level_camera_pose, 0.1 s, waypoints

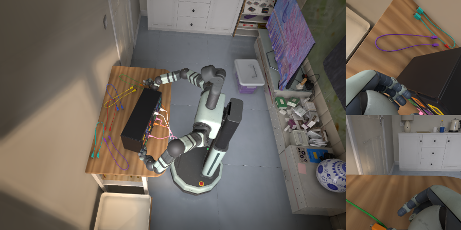R -166 1602 1394, -70 67 25, 36 2 93, 13, tips 13 22 104, 12 58 105, 6 37 62, -8 34 56. L -117 1440 667, -3 19 98, 49 -86 18, 24, tips 12 -21 104, 18 -58 106, 3 -57 105, -10 -58 102. Base. Camera 1658, 5 83 55, 100 -5 0
R458900599430567525536502593013t500500500i500500500m500500500r500500500 L471860417497519598549414518024t500500500i500500500m500500500r500500500 B500500500

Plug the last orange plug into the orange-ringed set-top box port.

R457902599430566527536500593013t500499500r500501500 L471860417498519598549414517024i500501499
